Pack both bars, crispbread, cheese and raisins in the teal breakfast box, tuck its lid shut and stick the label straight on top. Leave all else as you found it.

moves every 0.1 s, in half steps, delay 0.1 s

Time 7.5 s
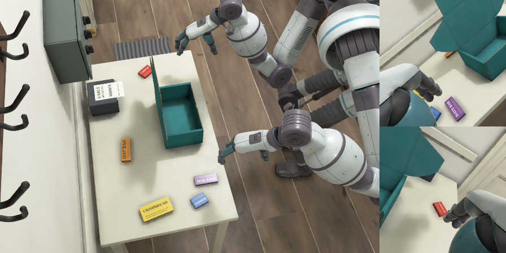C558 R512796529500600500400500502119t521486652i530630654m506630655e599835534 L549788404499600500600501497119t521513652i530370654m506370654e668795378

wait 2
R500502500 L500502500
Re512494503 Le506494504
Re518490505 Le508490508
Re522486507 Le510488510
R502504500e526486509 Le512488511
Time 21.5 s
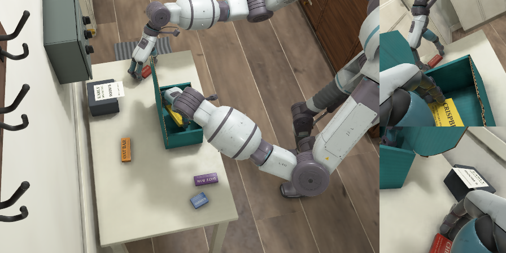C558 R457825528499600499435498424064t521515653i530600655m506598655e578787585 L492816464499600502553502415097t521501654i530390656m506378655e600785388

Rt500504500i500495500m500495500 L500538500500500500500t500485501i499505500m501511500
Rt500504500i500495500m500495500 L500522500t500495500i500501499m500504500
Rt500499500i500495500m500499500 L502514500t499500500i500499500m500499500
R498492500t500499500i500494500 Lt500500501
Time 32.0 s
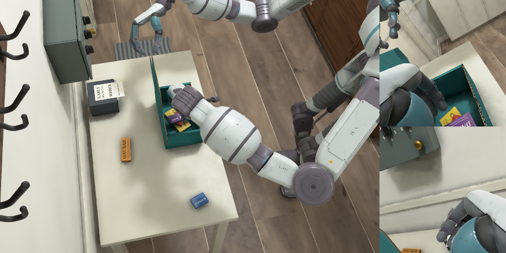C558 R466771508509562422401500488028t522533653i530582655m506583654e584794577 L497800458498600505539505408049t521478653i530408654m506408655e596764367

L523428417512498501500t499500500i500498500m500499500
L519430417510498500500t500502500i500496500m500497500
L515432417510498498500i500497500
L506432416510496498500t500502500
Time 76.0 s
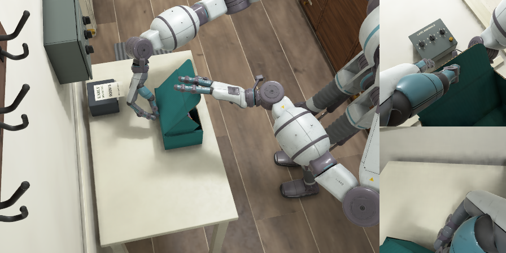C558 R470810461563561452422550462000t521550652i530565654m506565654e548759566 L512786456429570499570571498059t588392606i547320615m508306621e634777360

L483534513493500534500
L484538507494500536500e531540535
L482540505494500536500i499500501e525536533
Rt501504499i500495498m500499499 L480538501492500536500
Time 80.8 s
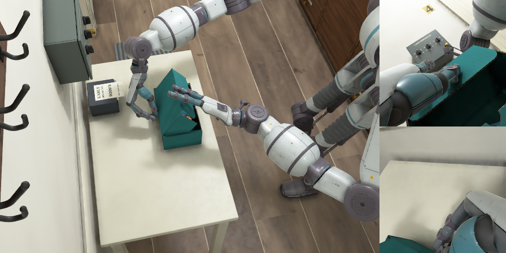C558 R470809461564561453423550461000t521552652i531566655m506565654e548759565 L501799450420560497560579484059t589392606i547319615m508306621e638780362

Rt501501499i500497499 L512506501501498468500t501503503e467464473
Rt500499500i500498499 L518510503501486478500t501503503
L524518507500474490500
L526522509498464498500
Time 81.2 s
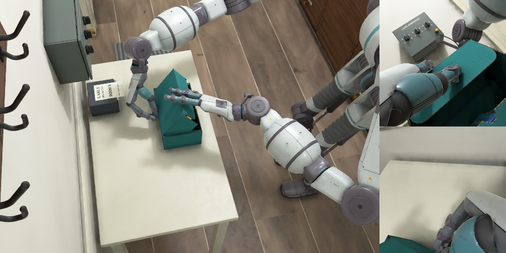C558 R470810460564561453423550461000t521552651i531566655m506565654e548759565 L505801451431572493572568490060t590393607i547319615m508306621e634779361

L528526511496460504500t500501502
Rt501500500 L526526509492458506500t499500501e510576588
Rt500499500 L520526507486458507500e502568588
L516526505482462507500t498499500i499502502
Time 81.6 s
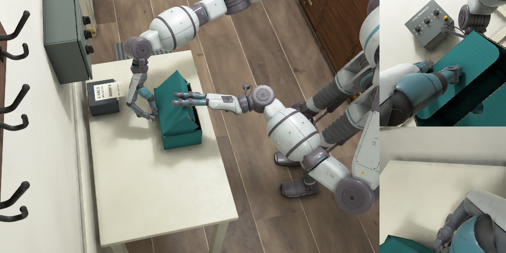C558 R470810461564561453423550461000t521553651i531566655m506565654e548759565 L511805452433569472570571506062t591394608i548318613m508306621e637793377

L514528503480470505500i499502503
L514534499480480499500t497498500i499502503
L512528495484496489500i499503503
L512522492489512478500i500504505
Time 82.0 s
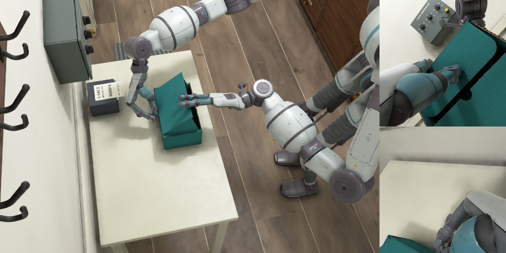C558 R470809461564561453423550461000t521552651i531566655m506565654e548759565 L515810452436564456569573505060t589393607i545318612m508306621e638798385

L510512490495522472500t498499500i502504505
L510506492499524470500i503503504e491458438
L506502496499516478500
L502502498499506488500t498498499i503503503
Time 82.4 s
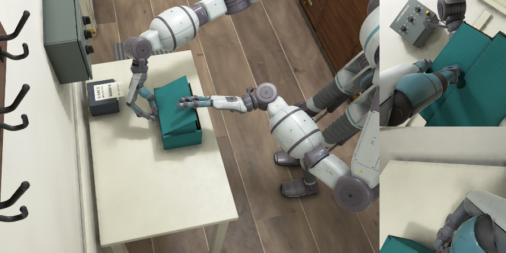C558 R470810460564561453423550461000t520552651i531566655m506565654e548759565 L517811451441572464579560492059t588392608i546320616m508306621e637791374

Lt500499499i502502502
Lt501500499
Li502500501
L500504502506502498500
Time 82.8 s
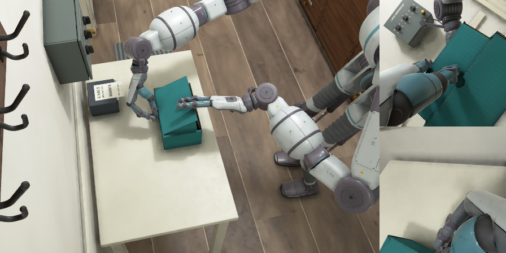C558 R470810460564561453423550461000t520552651i531566655m506565654e548759565 L518811451442574465580559492058t588392606i547320616m508306621e637790373

L500508506512506493500i502500501
R494502498t500497501i500501500m500503500 L502516508520508491500
R488502497500502500500t500490502i500508501m500509501 L502518510528510489500
R478498495500504500500t500486501i501512500m500513500 L502520510534512489500e511476470
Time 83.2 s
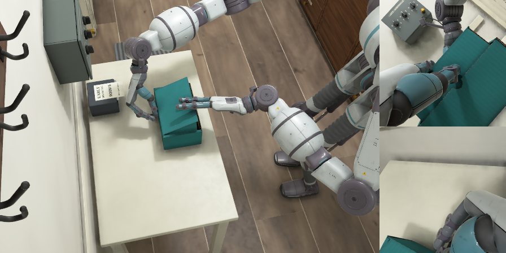C558 R469810460563561453423550461000t520548652i531568655m506568654e547759564 L518814453444580478583556495058t588392606i548320616m508306621e639788370

R470492495t501487501i499512500m500511500 L502520510536512488500e511472468
R468484507498500508500t501493500 L506528510532510491500i499500500
R473478521497498518500 L510538512526508491500
R479478531495500526500 L513546513518506493500i498499499
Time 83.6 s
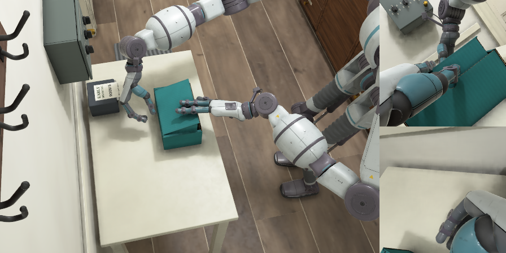C558 R463807461560564452420545461022t521536653i530580655m506579654e546756563 L520819457449586500586551500058t588392606i548321617m508306621e642784366

R483478531495502530500t500500501i500499500 L508542512508502496500
R489484526495502530500 L506542508i499498497
R491488522495502532500 L502536506
R493492520493504532500 L500512502500500498500i501499498e496500500
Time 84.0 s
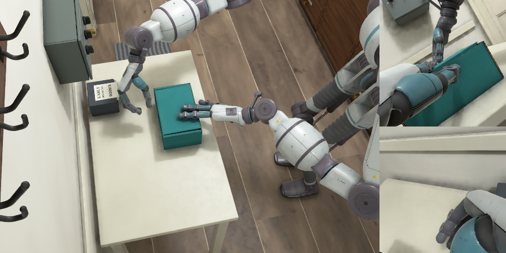C558 R459803467544574449412525461022t521536654i530579655m506579654e550760575 L522827459450587504587550501058t588392606i546320616m508306621e645787368

R495494518493504530500 L500482500i501499497e488488489
R495494516495504530500 L498450490500506494500i502499496e475466467
R497494514495504532500 L493426478500512490500i501498497e466440443
R499498514497504532500 L488430460499520484500e457410424
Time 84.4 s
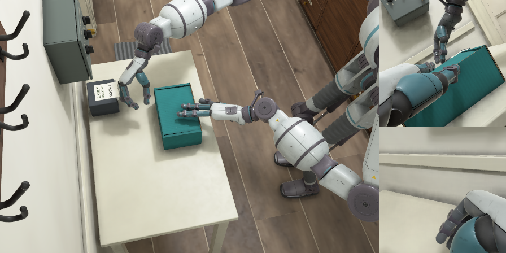C558 R457802470524580446407503463022t521536654i530579655m506579654e555764584 L521819457454588506588547498058t588392606i547322618m508306621e641780362

R499498514497504532500 L484448451499528480500i500498497e456388414
R499498514497504532500 L482462443499532478500e458378416
R499500514497504530500e529520533 L482468443499532476500e461376426
R499498516497504530500 L480468443497532476500
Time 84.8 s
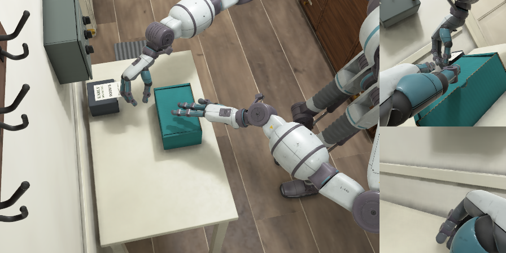C558 R456802473504583444408481466022t521536654i530579655m506579654e561769591 L519810447469594512592533478057t588392606i546322618m508306621e633757345

R497496516497502532500 L480468443497532476500
R499504516499502532500 L482472443495532476500
R499504516501502532500 L482470443493532478500
R499502518501502532500 L480468445493532478500
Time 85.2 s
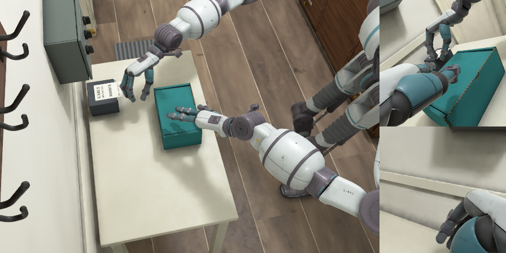C558 R454801477484582444414461467022t521536654i530579655m506579654e568773595 L516804435486598512588518456057t588392606i546322619m508306621e626737337

R497504520501502532500 L482470445491530476500
R495506522501502532500 L482470447491530478500
R493510524501502532500 L482470449489532478500
R491510528501504532500 L480470447487532481500
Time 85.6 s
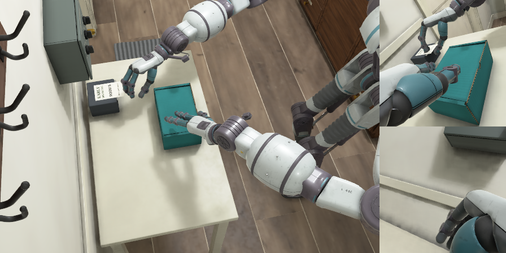C558 R452802482465576446425442467022t521536654i530579655m506579654e575780597 L513798424502600506578502437057t588392606i546322619m508306621e620728336

R491512530501502532500 L480470449485532481500
R489514532499502532500 L482472449485532481500
R486514537499502532500 L484472451485530483500
R486518537499504532500 L486478461485524487500
